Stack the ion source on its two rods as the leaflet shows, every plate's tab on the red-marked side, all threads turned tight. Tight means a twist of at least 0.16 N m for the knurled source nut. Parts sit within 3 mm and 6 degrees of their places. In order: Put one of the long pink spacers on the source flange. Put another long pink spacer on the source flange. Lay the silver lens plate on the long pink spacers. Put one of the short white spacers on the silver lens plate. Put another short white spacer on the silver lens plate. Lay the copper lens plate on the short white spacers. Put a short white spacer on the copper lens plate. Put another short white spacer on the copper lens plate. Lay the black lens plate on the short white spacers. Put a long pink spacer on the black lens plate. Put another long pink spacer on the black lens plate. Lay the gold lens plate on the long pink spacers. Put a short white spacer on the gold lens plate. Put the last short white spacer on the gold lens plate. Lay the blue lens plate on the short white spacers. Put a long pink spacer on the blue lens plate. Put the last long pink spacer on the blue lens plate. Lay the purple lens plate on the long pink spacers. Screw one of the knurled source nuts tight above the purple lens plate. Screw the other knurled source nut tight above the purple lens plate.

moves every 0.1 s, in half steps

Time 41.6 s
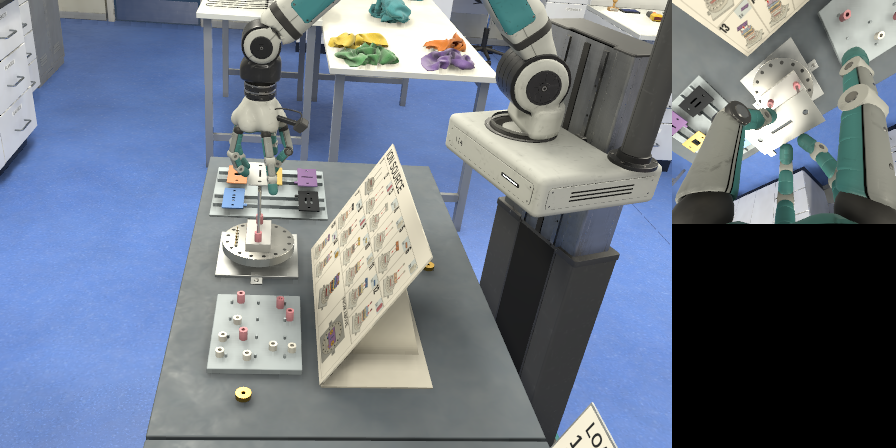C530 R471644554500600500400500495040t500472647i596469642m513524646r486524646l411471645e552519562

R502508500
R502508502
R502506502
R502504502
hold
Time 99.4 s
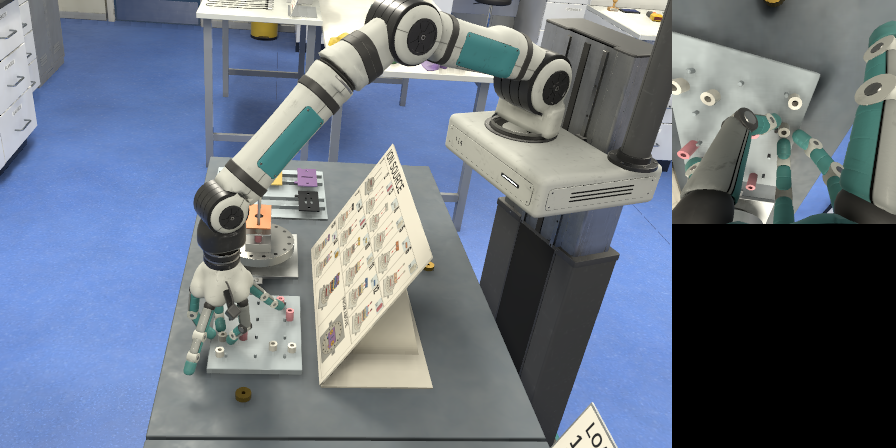C530 R463690481500600500419500559020t500482647i613464629m511515647r489515647l389464631e531563523

Rt500506500m497496500r504496500
Rt500506500m497495500r504495500
Rt500505500m497495500r503495500
Rt500501499m499499499r501498499
Rt500504497i499500501m498497497r502496497l497499497
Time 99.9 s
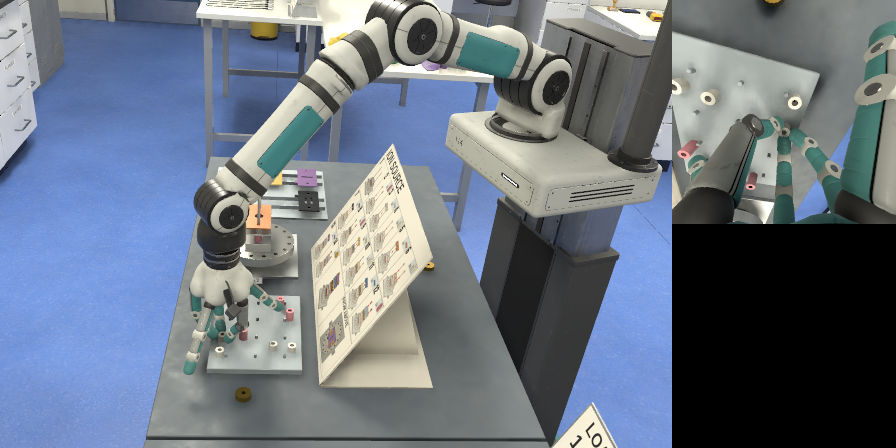C530 R463689481500600500419500559012t500486648i613464629m508511648r492511648l391465633e531563523

Rt500508495i494501505m496495496r504494495l499500499
Rt500511494m495493496r505493495l503501502
Rt500510495i494502505m496494496l505502504
Ri494502505l505502504
Ri494502505m496493496l502501502
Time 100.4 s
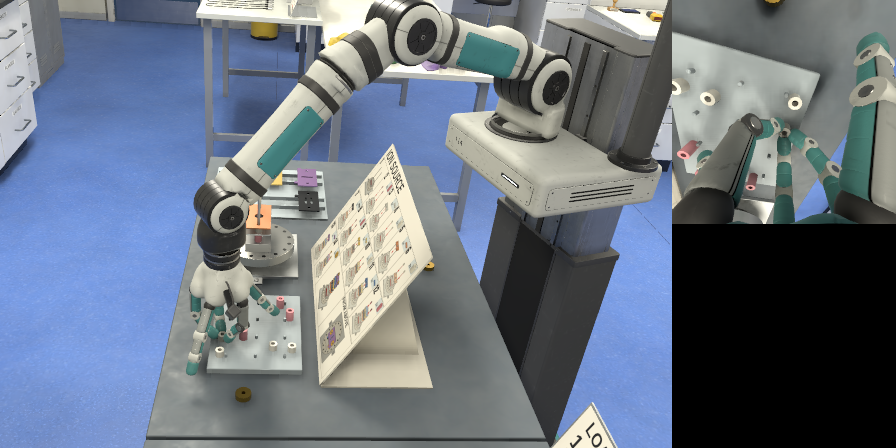C530 R463690481500600500419500559010t500487647i606465635m508511646r493510647l399467639e531563523

R502488502i494502505l501500500
R502466502i494502504
R503442512500498500500i494502504
R504424528500496500500l505501503
R507418551500490500500i495502503l507502504
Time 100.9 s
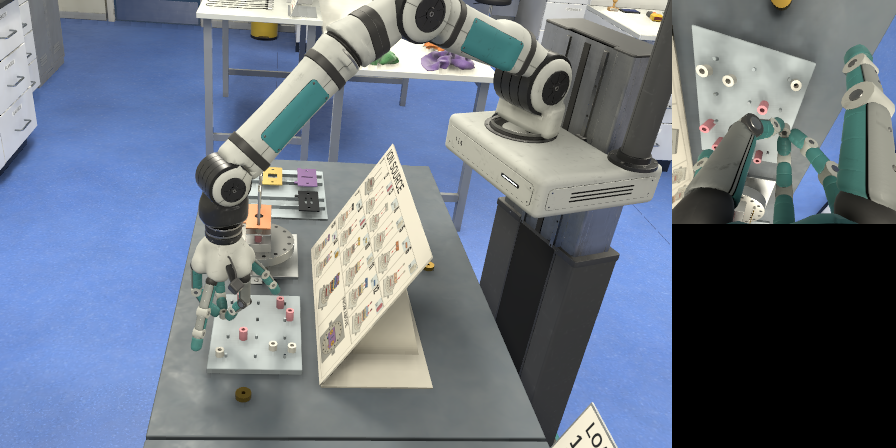C530 R464677484500600500418500557010t500487647i597468641m508511647r493510647l402468641e533554525

R512420569500486500500
R513428583500484498500
R515432589500484498500i497501501l503501501
R514436593500484498500
R514438595500484500500i497501501l503501501
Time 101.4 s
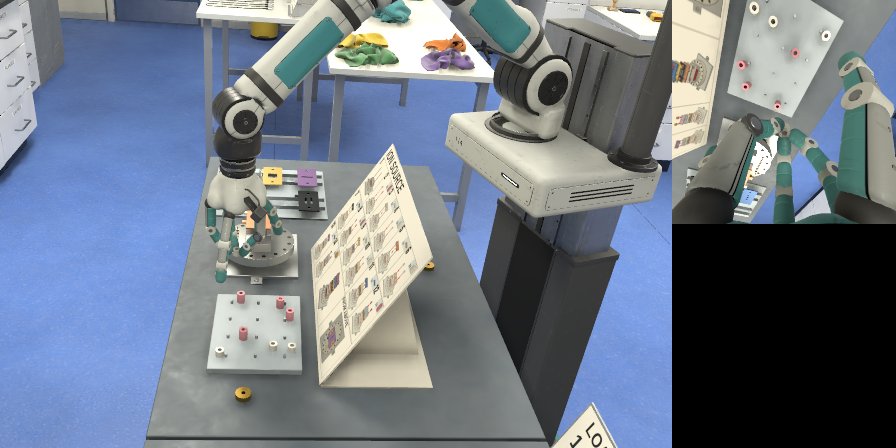C530 R467658507500600500410500544010t500487647i592470644m508511647r493510647l409470644e540535538

R514442597500482500500i497501501l502501501
R516446599502482498500
R516448601502484498500
R516450601500484500500
R514456595500486500500
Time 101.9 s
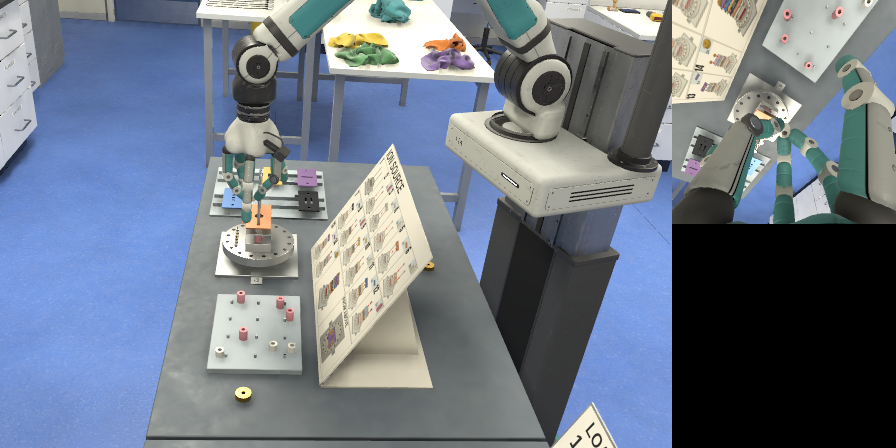C530 R471644533500600499404500529010t500487647i589471645m508511647r493510647l411471645e550522552

R513466587502490500500
R510482567502494498500
R508502539
R503510516
R502508506
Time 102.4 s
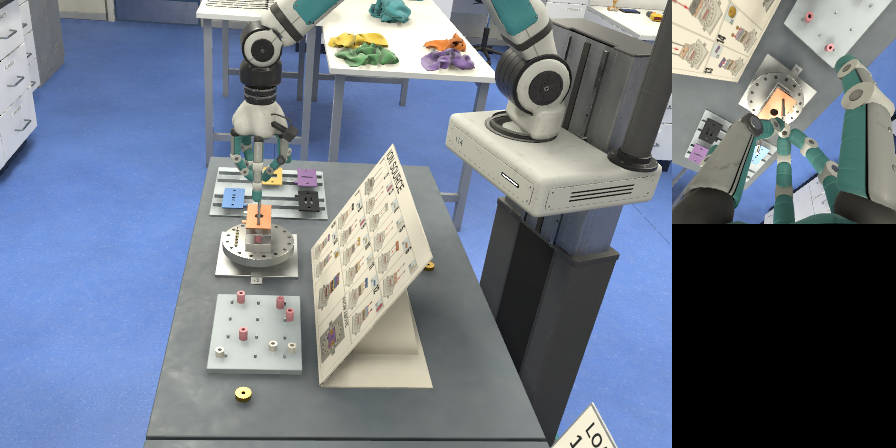C530 R472643545501600500403501525010t500487647i589471645m508511647r493510647l411471645e553519558

R502504502
hold
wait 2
R502498502t500513492m495489493r507492494
R504502502500500502500t500514491m494488492r507491493
R504506502
